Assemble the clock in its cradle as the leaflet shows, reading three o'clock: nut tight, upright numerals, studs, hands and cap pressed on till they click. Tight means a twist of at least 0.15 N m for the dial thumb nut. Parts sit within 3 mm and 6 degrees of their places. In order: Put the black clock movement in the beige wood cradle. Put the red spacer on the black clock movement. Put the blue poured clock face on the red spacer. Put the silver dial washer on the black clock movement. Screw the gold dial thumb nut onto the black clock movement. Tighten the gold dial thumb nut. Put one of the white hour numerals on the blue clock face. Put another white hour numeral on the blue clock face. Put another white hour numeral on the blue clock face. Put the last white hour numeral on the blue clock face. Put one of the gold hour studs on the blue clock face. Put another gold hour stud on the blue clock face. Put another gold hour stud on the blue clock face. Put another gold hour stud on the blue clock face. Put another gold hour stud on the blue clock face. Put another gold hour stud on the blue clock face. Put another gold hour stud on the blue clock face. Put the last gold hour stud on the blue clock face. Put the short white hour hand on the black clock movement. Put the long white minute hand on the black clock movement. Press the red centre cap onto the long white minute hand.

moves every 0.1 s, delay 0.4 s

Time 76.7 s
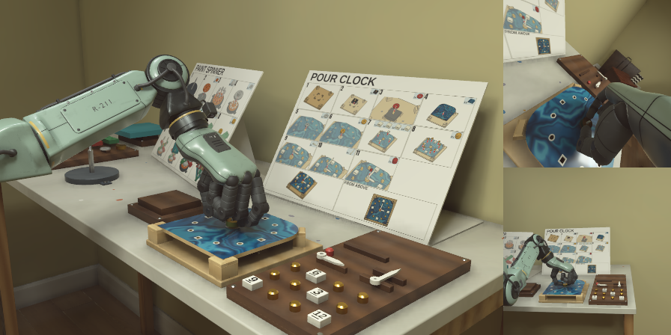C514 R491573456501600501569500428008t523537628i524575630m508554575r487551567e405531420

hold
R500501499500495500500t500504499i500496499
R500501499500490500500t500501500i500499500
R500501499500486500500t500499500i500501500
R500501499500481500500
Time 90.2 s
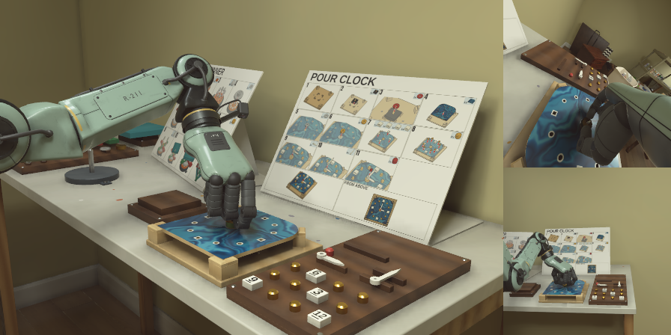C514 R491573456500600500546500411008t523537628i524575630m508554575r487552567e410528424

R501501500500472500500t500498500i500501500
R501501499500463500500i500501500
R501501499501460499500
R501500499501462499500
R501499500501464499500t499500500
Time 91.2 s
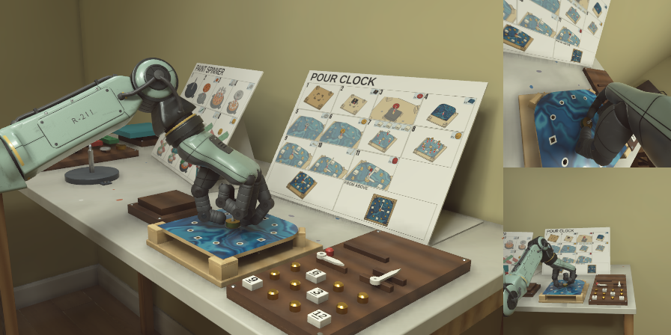C514 R492573455500600499600500495011t522535628i524577630m508554576r487552568e394538405

R501499501501468500500
R502499501501469500500
R502500501501468500500
R501500501501466501500m500500501r500500501
R501499501500466501500
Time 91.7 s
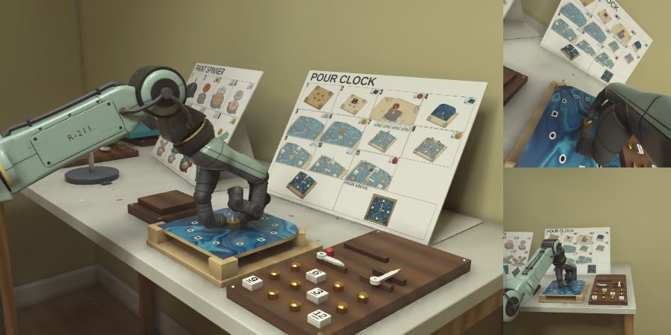C514 R492573456500600499585500553010t522536628i524577630m508553579r487551570e394539400

R501500501500465500500
R501500501501462501500
R500499501500460501500
R500499501500458501500t501500500
R500499501500457501500
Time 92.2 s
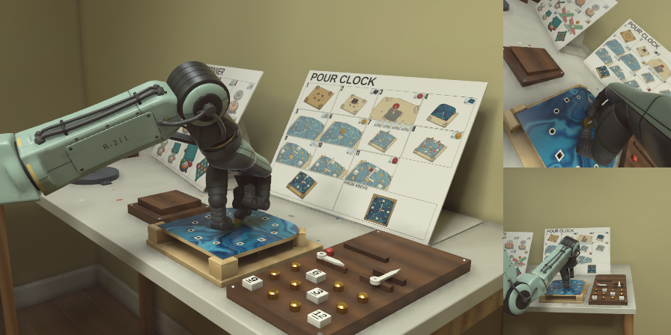C514 R492573456501600499536500593010t522535628i524577630m508553580r487551571e406535400

R500499502500456501500
R500499502500456501500t499500500
R500498502500459501500
R499498501499474501500
R499498500499490501500
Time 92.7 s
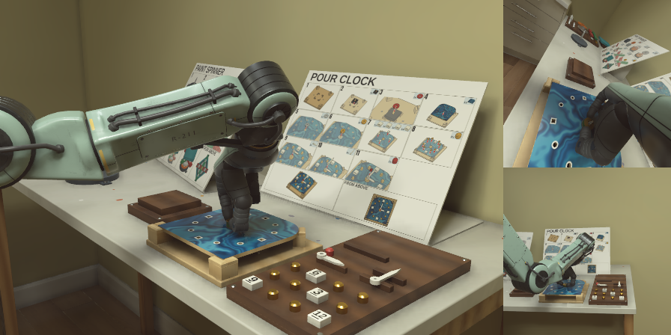C514 R492574457501600500458500591010t523535628i524577630m508553580r487551571e427524406

hold
hold
R500500500500505500500i500499500m500499510r500498509
R501501500500510500500t500500501i500496501
R500501500500514500500
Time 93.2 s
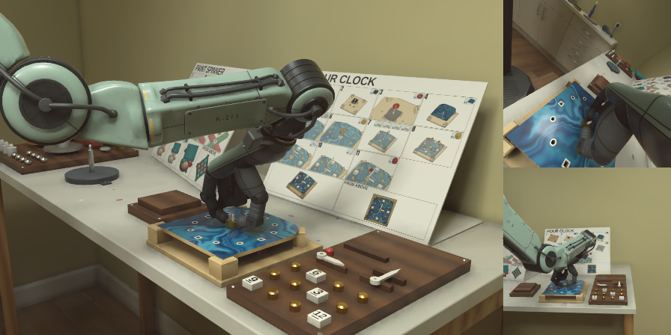C514 R492573457500600500426500567011t522535628i524577630m508553580r487551571e437515412

R500500500500518500500t500501500i500500499
R501500499500529500500t500504498i500499498m500501499r500500499
R501500498500540500500t501506498i501497498m500500496r500500496
R500500498500543500500i501496498
R500501498500543499500t501505499i501495499m500500496r500500496
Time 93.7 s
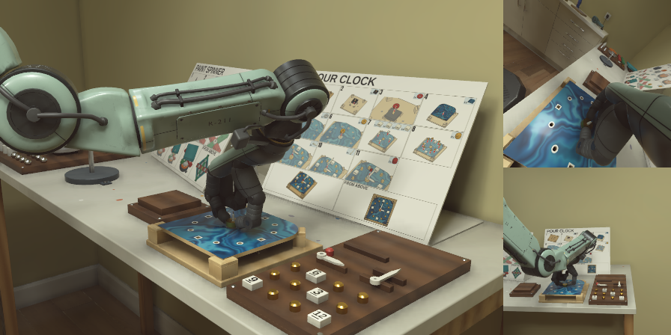C514 R492573457500600500441500581009t522535629i524575631m508552589r487549580e433520409

R500501499500543499500i501495498m500500496r500500497
R500501499501540499500m500500496r500500497
R499501499501538499500t500505498i500495498m500500496r500500497
R499501499500536500500m500500496r500501497
R499501499500535500500
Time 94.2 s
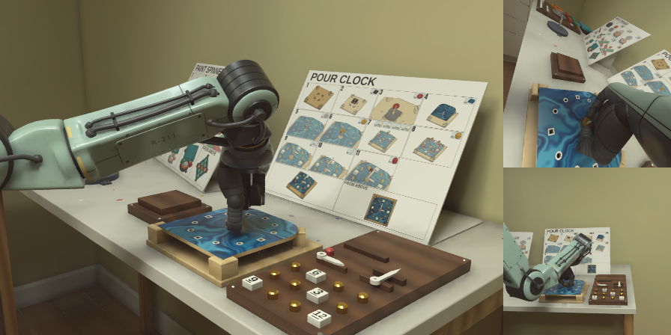C514 R493573456500600499516501599007t522537628i524575630m508552584r487549575e413533402

R500501499499533499500t501505498m500500497r500501497
R500501499499532499500
R499501499500532500500m500501498r500501497
R499501500500532500500
R499501500499531500500
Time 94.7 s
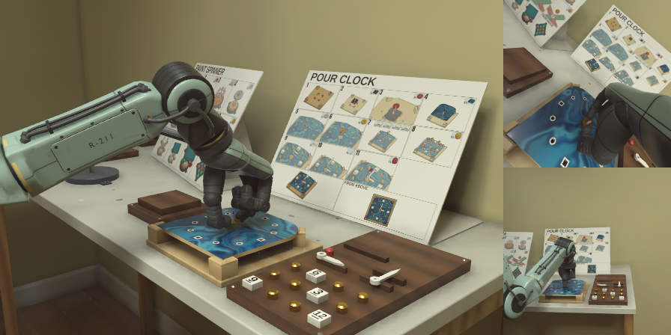C514 R492573456500600500575500566007t522538628i524575630m508552578r487550570e397538400

R499501500499531500500
R499501500500533500500
R499501500500533500500
R499501500499534500500
R499501500499537500500
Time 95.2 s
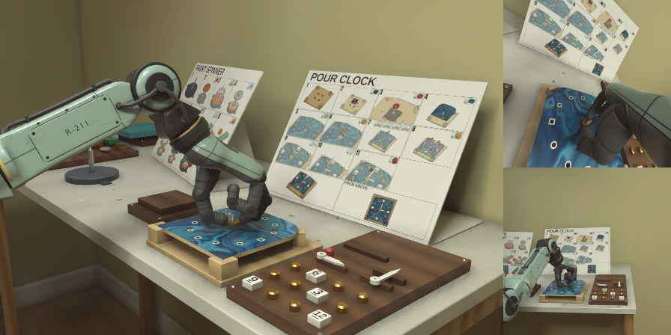C514 R492573455500600500599500512007t523538628i524575630m508553576r487551568e393539403

R499501500500539501500
R499501500500540501500
R499501500499541501500
R499501500499538501500
R499501500500523501500
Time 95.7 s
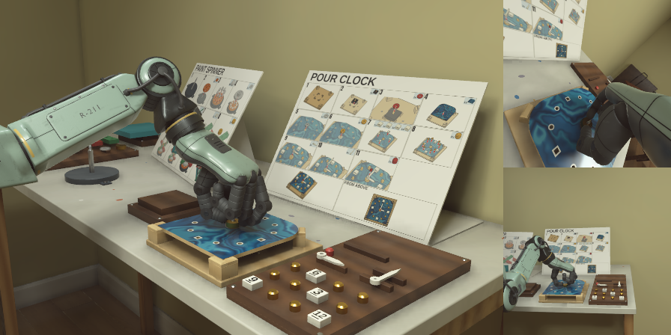C514 R491573456500600501584500446007t523538628i524575630m508553576r487551568e400535413

hold
hold
R500500500500500500500
R500500500
hold
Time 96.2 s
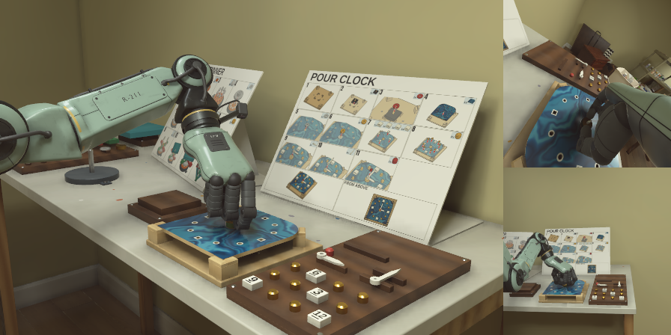C514 R491573456500600500546500411007t523537628i524575630m508553576r487551568e410528424

hold
hold
hold
hold
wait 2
R500500500500495500500t500503499i501496498
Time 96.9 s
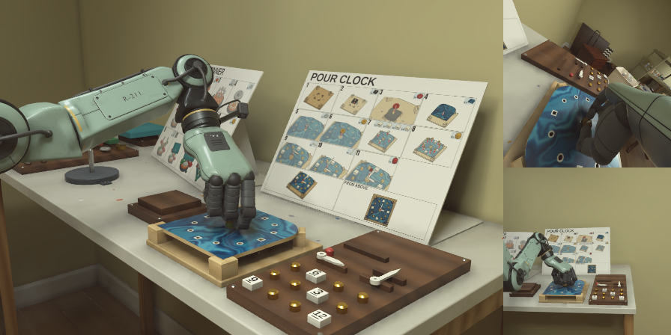C514 R491573456500600500546500411007t523537628i524575630m508553576r487551568e410528424

R500501499500490500500t500501500i500499500
R500501499500486500500t500499500i500501500
R500501499500482500500
R501501499500472500500t500499500i500501500
R501501499500463500500t500499500i500501500
R501501499500461499500t500499500
R501500499501462499500t499499500
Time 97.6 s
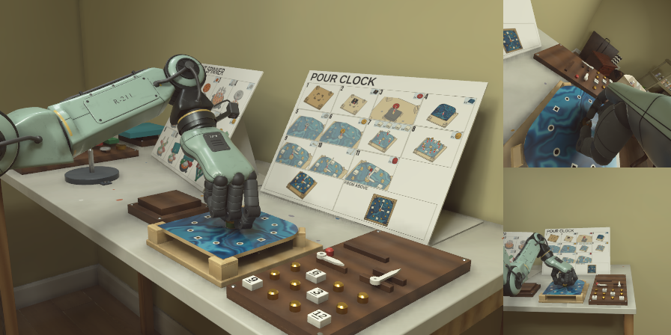C514 R491573456500600500563500423009t523537628i524576631m508553576r487551568e406531420

R501500500501463500500
R502500500501465499500
R502500500501467499500t500501500i500501500m500500501r500500501
R501500501501468500500m500499506r500498506
R501500501501469500500
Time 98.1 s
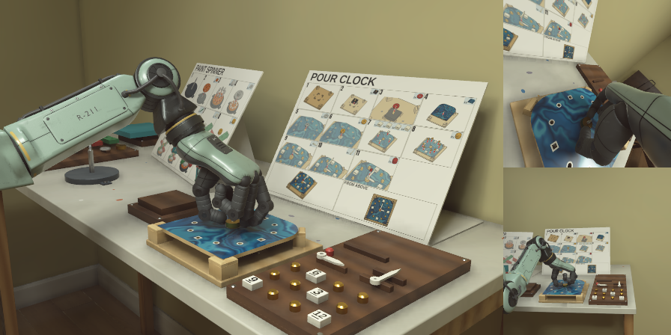C514 R491573455499600499598501482011t523535628i524577631m508553576r487551568e395538407

R502500500501469499500
R502499500501468500500
R501499501501468500500t500500501
R501500501501468500500
R501500501501467501500
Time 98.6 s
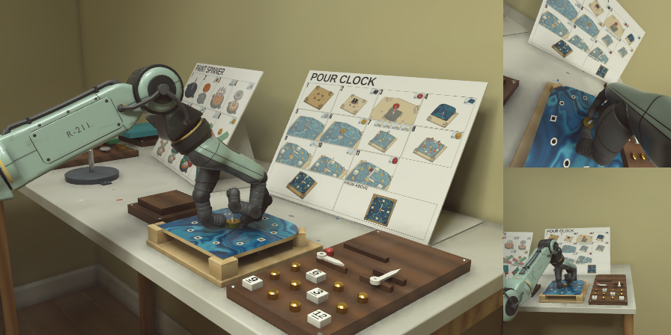C514 R492574456500600499591500542010t523535628i524578631m508552582r487549573e393539400

R501499501500466501500
R501500501500464501500t500500499
R501500501501462501500
R500499501501460501500
R500499502500458501500
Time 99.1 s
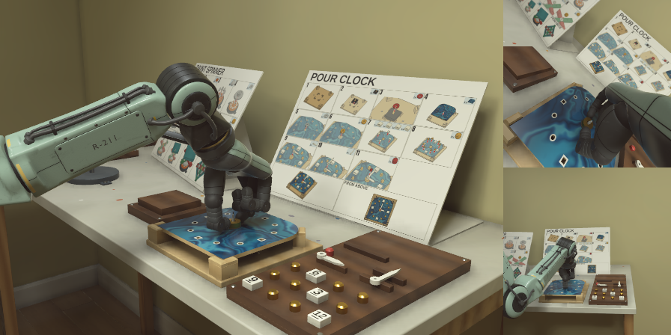C514 R492573456501600499549500587011t523535629i524578631m508552582r487549573e403536400

R500499501500457501500
R500499501500456501500
R500499502500456501500
R499498502500459501500t499501500
R499498501499474501500
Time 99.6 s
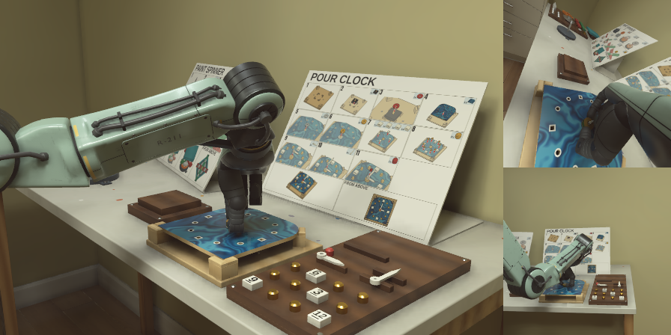C514 R492574457501600500474500597011t523535628i524578631m508552582r487549573e423527404

R499498500499490501500
hold
hold
R500500500500505500500t500500501i500498500m500500508r500499506
R501500501500510500500i500495500
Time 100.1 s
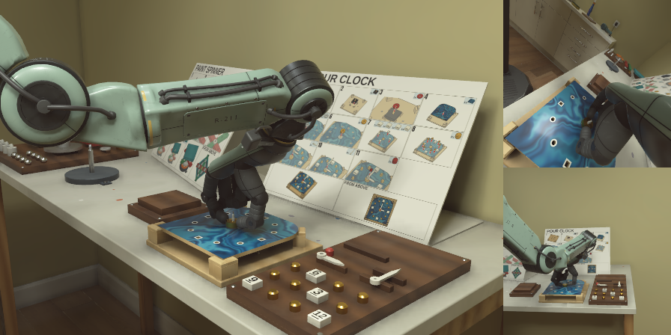C514 R492574457500600500426500568011t522535628i524578631m508552582r487549573e437516412

R500500500500514500500t500499500r500500505
R500500499500518500500i500498500
R501501499500529500500t500503499i500499499m500500499
R501501499500539500500t501505499i501497498m500500497r500500497
R500500498500543500500t501506498i501495497m500499496
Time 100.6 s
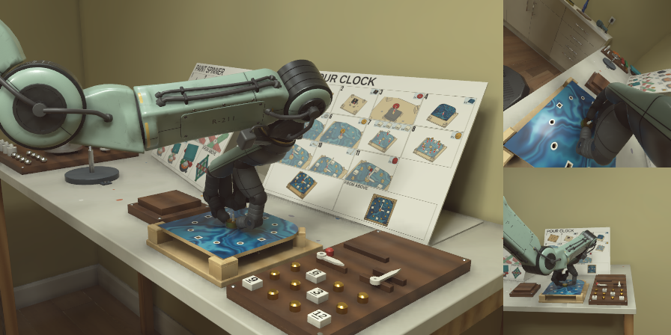C514 R492573457500600500435500576009t522535629i524575631m508552590r487548579e435518410

R500500498500544499500m500500496r500500496
R500500499500543499500t501506498m500500496r500500496
R500500499501540499500i501494498m500500496
R500501499501538499500m500500496r500500497
R499500499500536499500m500500496r500501497
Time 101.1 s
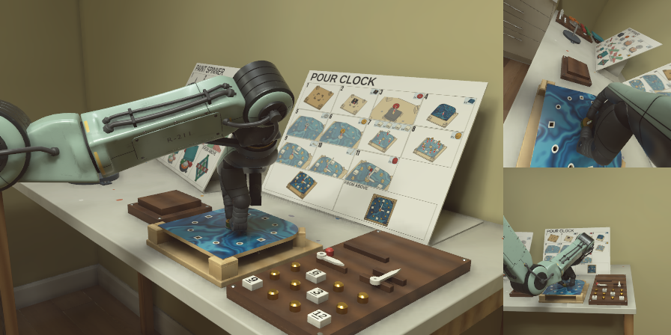C514 R492573457500600499500501600007t522537628i524574630m508552586r487548576e417531403

R499501499500534500500
R499501499500533500500m500500496r500501497
R499501499499533499500
R499501499499532499500i501494497m500501498r500501497
R499501499499532500500
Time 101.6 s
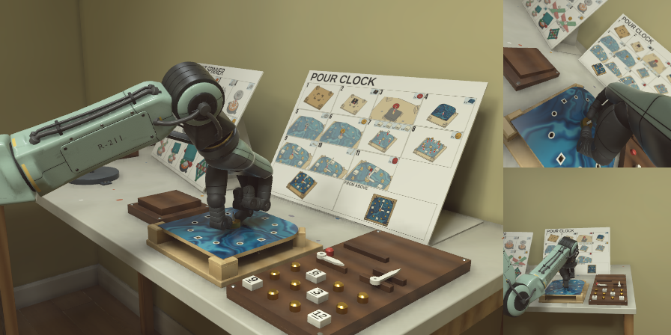C514 R492573456499600501566500575007t522537628i524574631m508552580r487549571e399538400

R499501499499531500500m500502499r500502499
R499501499499531500500
R498501500500533500500
R498501500500534500500
R498501500499534500500
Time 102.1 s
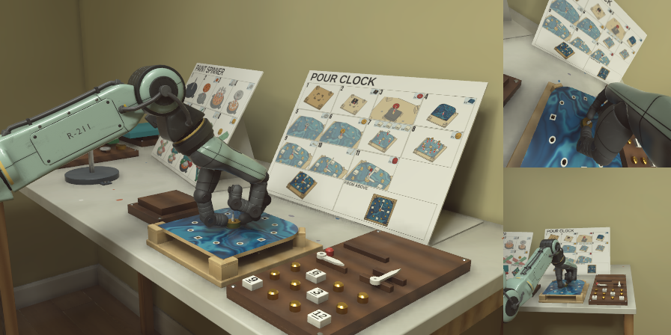C514 R492573456500600500597500524008t523537628i524574631m508553576r487551568e393539401

R499501500499536500500
R499501500500539500500
R499501500500540501500
R499501501499541501500
R499500501499538501500
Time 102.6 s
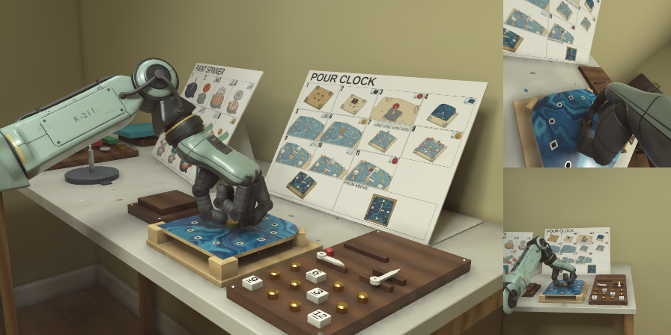C514 R491573455500600501591500460008t523537628i524574631m508554576r487552568e397536410

R499500500499523501500
hold
R500500500500501500500
hold
hold
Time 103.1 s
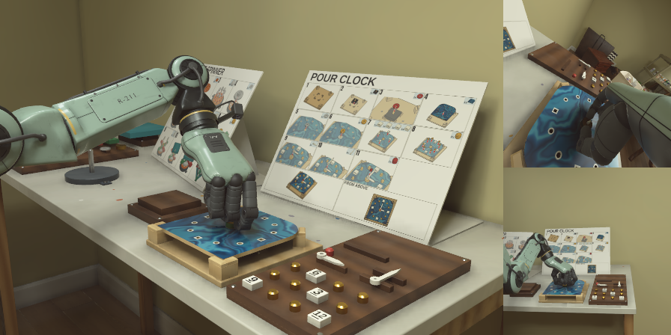C514 R491573456500600500547500412008t523537628i524574631m508554576r487552568e410528423

R500500500500495500500t500503499i501496498
R500500500500490500500t500501500i500499500
R500500499500486500500t500499500i500501500
R500501499500481500500
R501501500501472500500t500499500i500501500
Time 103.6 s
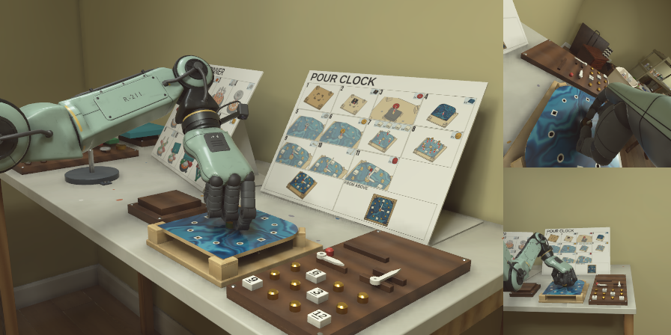C514 R491573456500600500548500412008t523537628i524574631m508554576r487552568e409529423

R501501499501463500500t500498500i500501500
R501500499500460499500
R501499499500462499500
R501500500501464500500i500500499
R502500501501465500500t500501500
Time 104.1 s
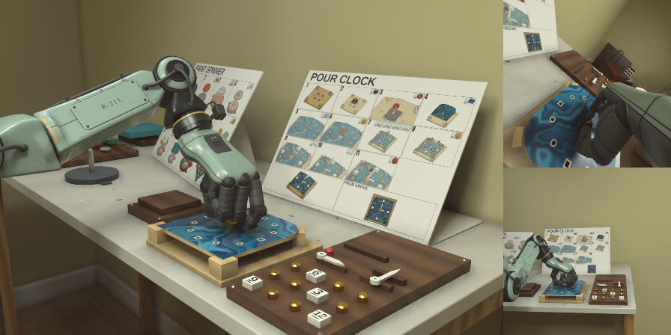C514 R491574455499600500582501443011t523535628i524577631m508554576r487552568e401534414

R502500500501467499500i500501500m500500501r500499501
R501499500501468499500
R501500500501468500500m500499503r500499502
R502500501501469500500m500499502
R501500501501469500500
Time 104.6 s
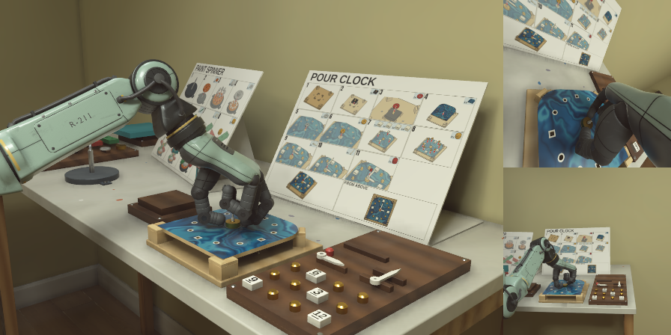C514 R492574455499600499600501502012t523535628i524577630m508554576r487552568e394538405

R501499501501468500500
R501499501501468500500
R501500501501467501500t499500500m500499505r500499504
R501500501501466501500r500499505
R501499501501464501500
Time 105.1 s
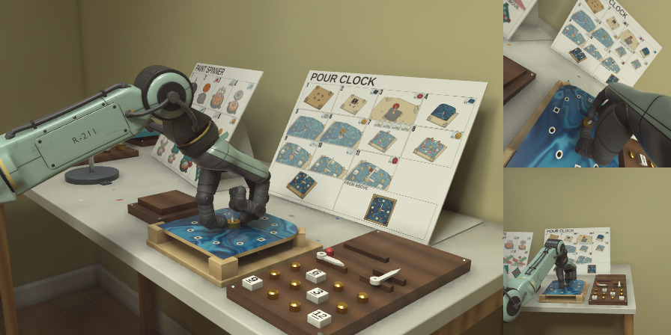C514 R492574456500600499578500563011t523535628i524578631m508553578r487551570e396538400

R501499501500462501500
R501499501500461501500
R500500501500459501500m500500502r500499501
R500499501500456501500m500500503r500499502
R500499501500456501500
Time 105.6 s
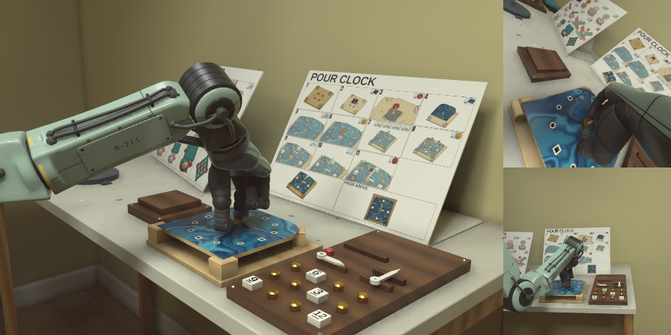C514 R492574456501600499522500598011t522535628i524578631m508552583r487550575e410534401

R500499501500456501500t500500501
R499499501500459501500
R499498501499474501500m500500501r500500501
R499498501499490501500m500500502
Rr500500501
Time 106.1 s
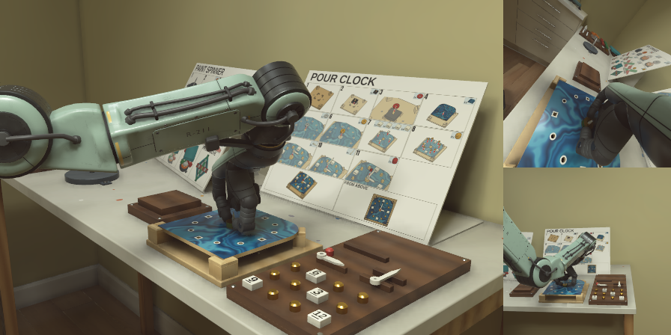C514 R492574457501600501444500583011t522535628i524578631m508552586r487549577e432521408

Rt500501499
R500500500500501500500t500500499i500498500m500500502r500500502
R500500500500504500500i500495500
R500500500500509500500i500495500
R500500499500514500500i500499499
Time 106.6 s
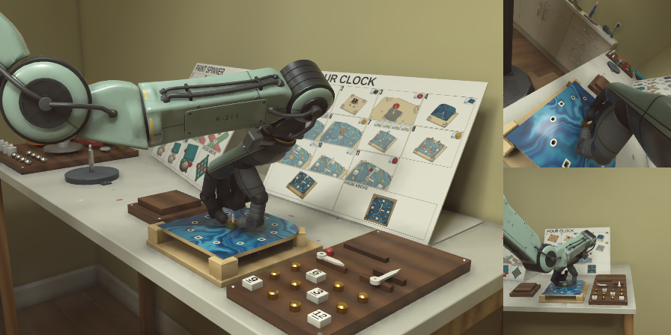C514 R492573457500600500426500567011t522535629i524578631m508552588r487549578e437515412

R500500499500518500500t500503499i500499498m500500499r500500499
R501500499500528500500t501505499i501497498m500500496r500500496
R501501499500538500500t501506498i501495498
R500501499500543500500m500500496r500500496
R500501498500544500500m500500496r500500497
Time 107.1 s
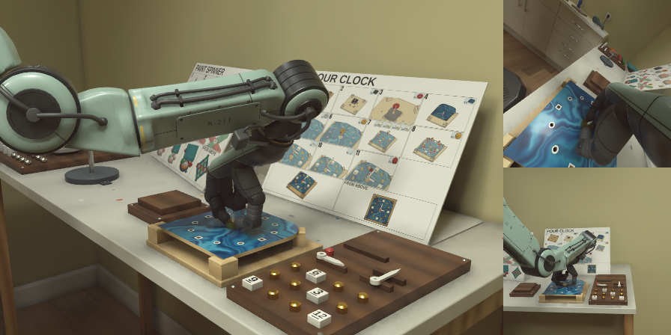C514 R492573457500600500441500580009t522535628i524574630m508552589r487549579e433520409

R500501498501543499500t500505499m500500496r500500497
R500501498501540499500i501494498m500500496r500501497
R500501499500538500500m500500496r500501497
R500502499500537500500
R499502499500535499500m500500497r500501497
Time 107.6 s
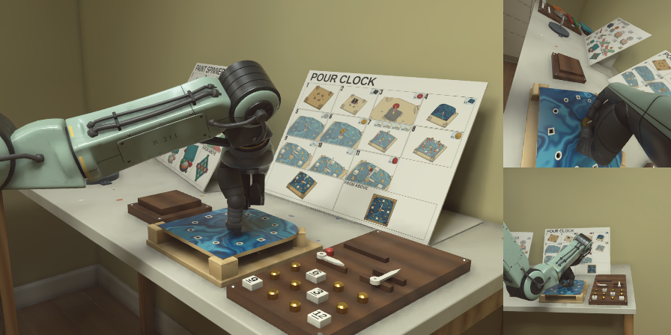C514 R492573457500600500515500599007t523537628i524574630m508552583r487549573e413533402

R499502499499533499500
R499502499499532500500m500501498r500501498
R499502499499532500500
R499502499499532499500
R499502499499531499500
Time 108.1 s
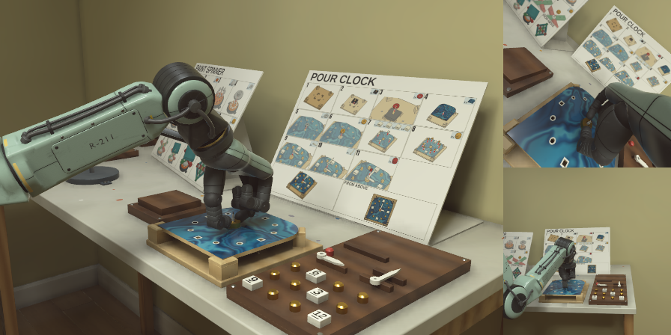C514 R492573456500600501574500567007t522537628i524574631m508552577r487551569e397538400

R499502499500532500500
R499502499500533500500
R498502499499533500500
R498502499499534501500
R498502500499536501500
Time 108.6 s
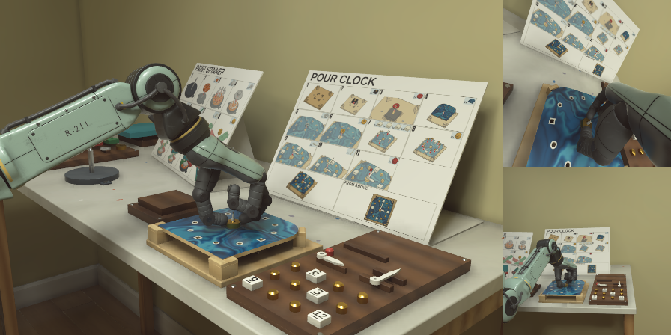C514 R492573456500600501599500513008t522537628i524574631m508553576r487551568e393539402

R498502500499538501500
R498502500499540501500
R498502500499542501500
R498501501499540501500
R499501500499525501500
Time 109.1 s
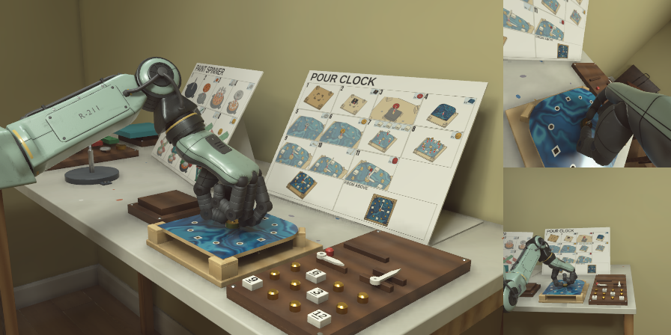C514 R491573456501600501589500454008t522537628i524574631m508553576r487551568e397537410

hold
hold
hold
R500500500500500500500
hold
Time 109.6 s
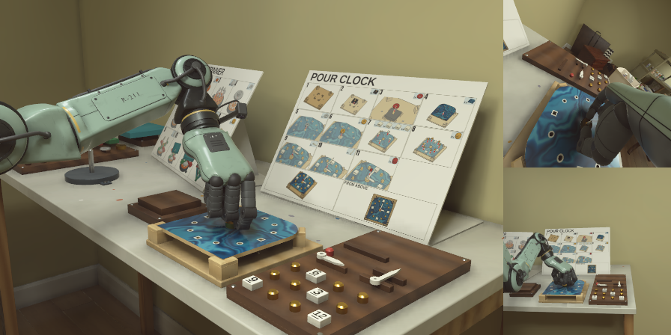C514 R491573456501600500546500411008t522537628i524574630m508553576r487551568e410528423

hold
hold
R500501500500495501500t500503499i500497498
R500501500500490501500t500501500i500499500
R500501499500486500500t500499500i500501500
R500502499500481500500
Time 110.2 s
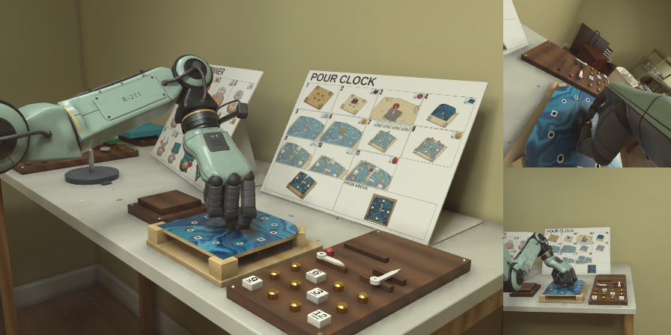C514 R491573456501600500546500411008t522537628i524574631m508553576r487551568e410528424

R501502499500472500500t500498500i500501500
R501501499500463500500i500501500
R501500499500460499500t499498500i500501500
R501500500501462499500
R501500500501463499500
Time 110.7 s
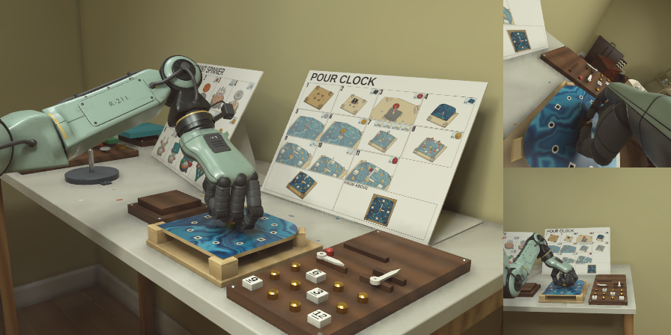C514 R491574456499600500572500431010t523535628i524576631m508553576r487551568e404533417

R501499500501465499500t500501500i500501500m500500501r500500501
R501499500501467499500m500499506r500498505
R502499500501468499500m500499507r500498506
R501500500501468500500m500499506r500499505
R501500501501468500500
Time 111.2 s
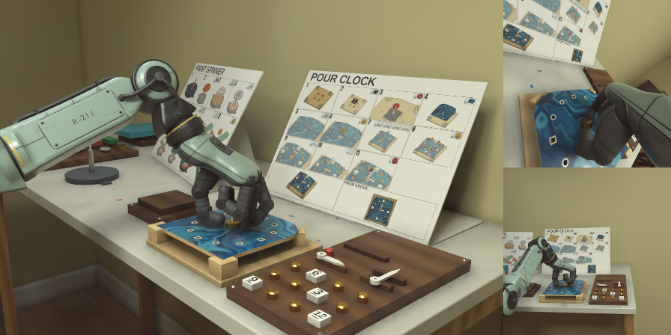C514 R492574455500600500600500495012t522534628i524577631m508553577r487551568e394538405

R502499501501468500500
R502499500501468500500m500500502r500499502
R501500500501468500500m500500503r500499503
R501500501500467500500m500500504r500499504
R501499501500466500500
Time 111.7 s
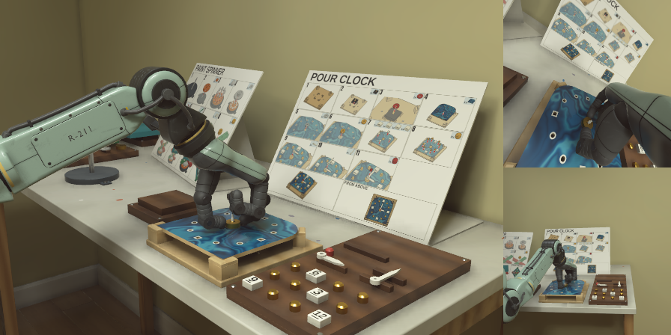C514 R492574456500600500585500553011t522535628i524577631m508552584r487549575e394539400

R501499501501464500500t500500501
R501499501501462501500
R500499501500461501500
R500499501500459501500
R500500501500456501500
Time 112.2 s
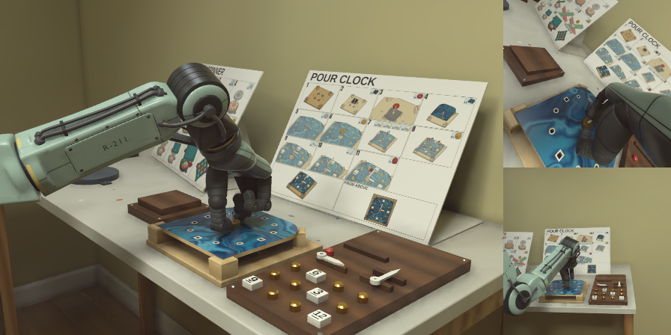C514 R492574456501600500536500593011t522535628i524577631m508552589r487548579e406535400

R500499502500456501500
R500499502500456501500
R499498501500459500500
R499498501499474500500m499501501r500500501
R499499500499490501500
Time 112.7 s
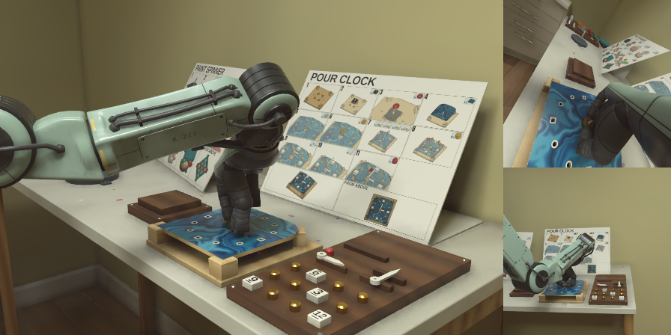C514 R492574457501600500458500591011t522534629i524577631m508552589r487548579e428524406

hold
R500499500t500501499
hold
hold
R500500500500505500500i500497500
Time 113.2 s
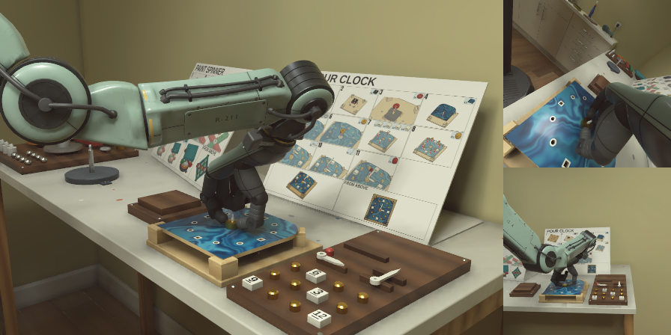C514 R492574457500600500426500567012t522534629i524577631m507553589r487548580e437515412

R500500500500510500500i500495500
R500500499500513500500i500495500
R500500499500518500500t500501500i500499499
R501501499500529500500t500503499i500498498m500500499r500501499
R501501499500540500500t501505498i501496497m501500496r500500496
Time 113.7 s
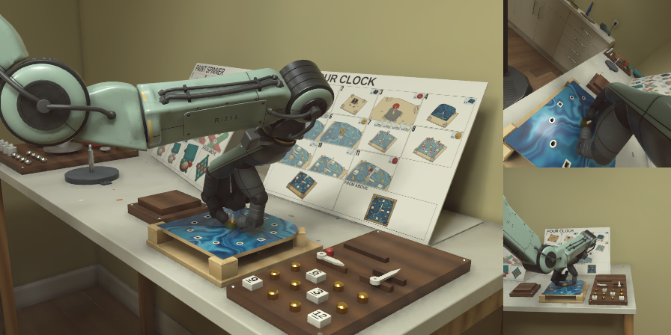C514 R492574457500600500431500572010t522535628i524575631m507553590r487548580e436517411

R500501499500544499500t501505498i501495498
R500501498500543499500t501506498m500500496r500500496
R500501498501542500500t501505499i501495498m500500496r500500497
R500501499501540500500m500500496r500500497
R499501499500538499500m500500496r500500497
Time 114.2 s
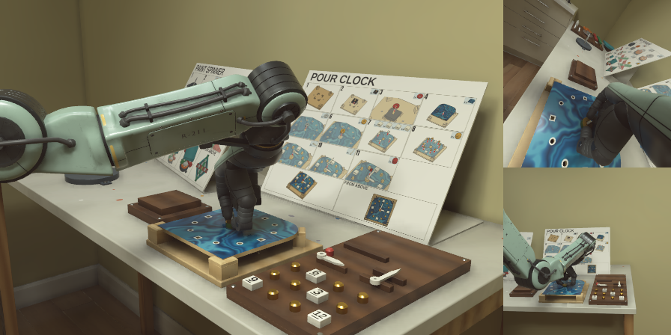C514 R492574457500600499484500599008t522537628i524574630m508553586r487548577e421528404

R499501499499537499500
R499501499500535499500m500500496r500501497
R499501499500533499500
R499501499499532500500
R499501500499532500500m500501498r500501498
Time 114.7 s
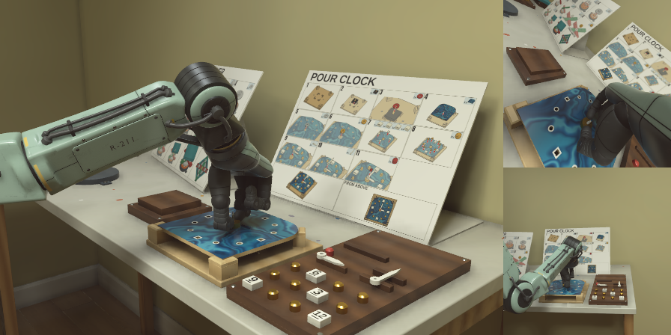C514 R492573456499600500556500583007t522537628i524574630m508553580r487548572e402537400

R499501500499532499500
R499501500499531499500
R499501500499531500500r500502499
R499501500499533500500
R499501500499534500500
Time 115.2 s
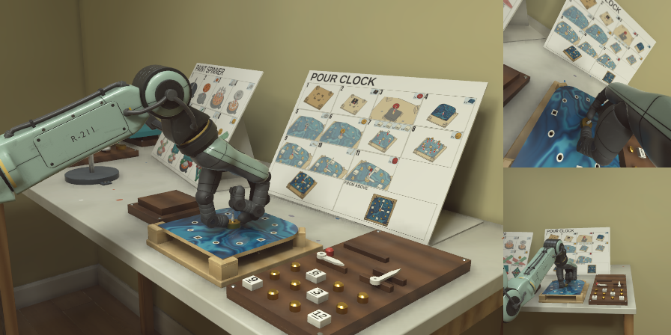C514 R492573456500600500594500535008t522537628i524574630m508554576r487550568e393539401

R498501500499534500500
R498501501499536500500
R499501501499539500500
R499501501499541501500
R498501501499542501500
